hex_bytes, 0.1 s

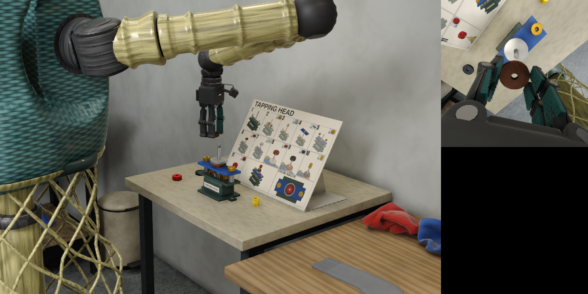R -25 491 1894, 0 100 0, -43 0 -91, 46. Base. Camera 708, 0 28 96, 100 -1 0

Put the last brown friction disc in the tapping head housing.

8567F6828800800800AC8800800800
